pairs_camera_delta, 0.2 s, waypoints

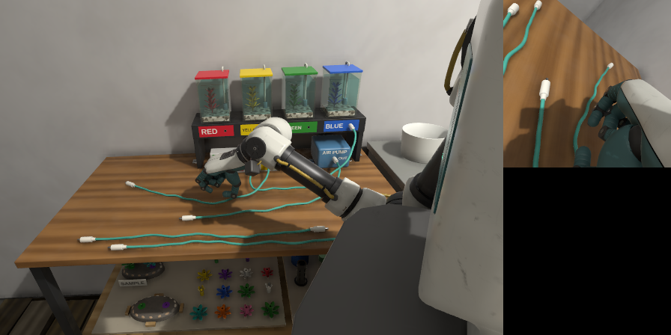R -87 70 775, -15 80 58, -96 -25 10, 14, tips 17 26 106, 17 66 107, 6 44 74, -10 40 66, -22 39 59. Base. Camera 466, -4 -88 -48

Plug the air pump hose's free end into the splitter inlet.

position x=-7 y=+0 z=-4 rotation rx=+3.2 ry=-9.3 rz=-3.1 grip=-1 thumb thumb_x=+0 thumb_y=+0 thumb_z=+0 index index_x=-1 index_y=+0 index_z=+0 middle middle_x=+0 middle_y=+0 middle_z=+0 ring ring_x=+0 ring_y=+0 ring_z=+0 little little_x=+0 little_y=+0 little_z=+0 | base forward=+0 left=+0 turn_left=+0.0
